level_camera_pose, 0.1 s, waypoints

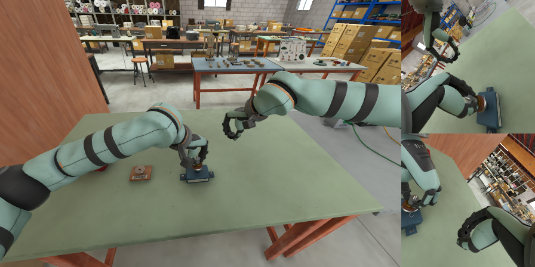R 109 310 374, 0 100 0, -53 0 85, 19, tips 13 24 104, 20 55 105, 6 55 105. L 0 358 306, 0 100 0, -68 0 -73, 11, tips 13 -26 104, 20 -49 105, 6 -50 105. Base. Camera 444, 2 64 77, 100 -3 0
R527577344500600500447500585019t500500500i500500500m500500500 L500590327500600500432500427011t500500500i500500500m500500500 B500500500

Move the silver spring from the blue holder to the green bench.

R527577344500600500446500584005t501511497i499494499m500494498 L500588327501600500432501426000t501492498i499504499m499504499
